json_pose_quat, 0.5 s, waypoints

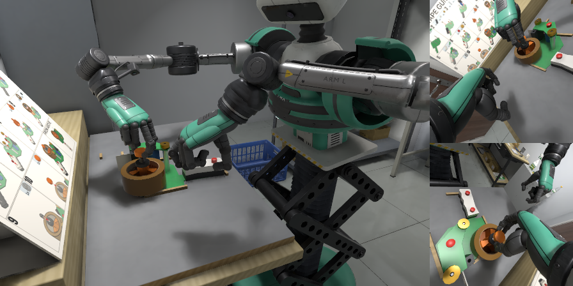R 536 9 132, -1 -1 -100, -57 82 0, 27, tips 14 27 125, 24 69 125, 6 69 126, -10 40 66, -22 40 59. L 443 199 154, 1 0 -100, -92 39 -1, 26, tips 16 -19 107, 17 -75 107, 7 -44 74, -10 -41 66, -21 -39 59. Base. Camera 587 643 440, -33 -84 -43, -93 36 -1
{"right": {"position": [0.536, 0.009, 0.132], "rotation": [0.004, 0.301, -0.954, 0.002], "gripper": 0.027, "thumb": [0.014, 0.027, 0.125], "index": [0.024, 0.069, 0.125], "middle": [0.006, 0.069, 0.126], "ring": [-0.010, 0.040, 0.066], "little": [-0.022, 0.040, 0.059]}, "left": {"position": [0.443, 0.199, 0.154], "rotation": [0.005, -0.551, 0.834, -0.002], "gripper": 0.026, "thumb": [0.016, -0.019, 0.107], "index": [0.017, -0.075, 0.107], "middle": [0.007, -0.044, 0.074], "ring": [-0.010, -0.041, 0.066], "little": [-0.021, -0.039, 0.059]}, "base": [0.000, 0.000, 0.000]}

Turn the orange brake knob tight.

{"right": {"position": [0.535, 0.008, 0.132], "rotation": [0.001, -0.119, -0.993, 0.002], "gripper": 0.009, "thumb": [0.017, 0.044, 0.119], "index": [0.023, 0.059, 0.123], "middle": [0.006, 0.057, 0.122], "ring": [-0.010, 0.040, 0.060], "little": [-0.021, 0.040, 0.055]}, "left": {"position": [0.443, 0.199, 0.153], "gripper": 0.027, "thumb": [0.016, -0.018, 0.106], "index": [0.017, -0.075, 0.108], "little": [-0.021, -0.039, 0.058]}, "base": [0.000, 0.001, 0.000]}
